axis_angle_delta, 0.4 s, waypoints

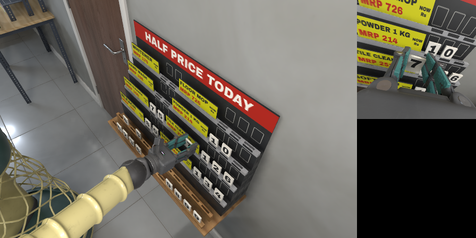R 881 150 281, 63 75 -22, 76 -65 -5, 39. Base. Camera 939 -359 989, -11 66 -74, 99 17 -1

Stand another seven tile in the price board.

position: 12.7 -7.5 3.9; rotation: 0.95 -0.32 -0.06 2.5; gripper: 3.0
